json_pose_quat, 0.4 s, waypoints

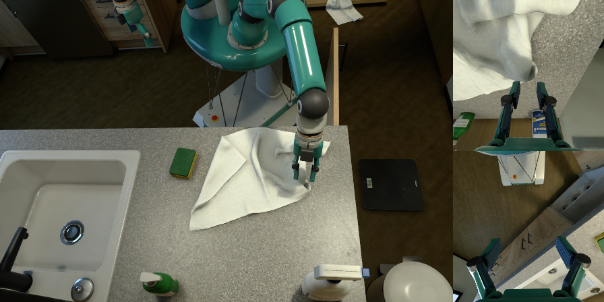R 435 59 1078, 0 0 -100, 0 100 0, 96. L 371 733 944, 27 20 -94, -61 80 0, 32. Camera 701 983 1821, -22 -46 -86, -75 64 -15
{"right": {"position": [0.435, 0.059, 1.078], "rotation": [0.000, 0.000, -1.000, 0.000], "gripper": 0.096}, "left": {"position": [0.371, 0.733, 0.944], "rotation": [0.164, -0.315, 0.933, 0.054], "gripper": 0.032}}

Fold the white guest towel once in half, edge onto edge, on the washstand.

{"left": {"position": [0.364, 0.722, 0.910], "rotation": [0.135, -0.327, 0.934, 0.049], "gripper": 0.035}}
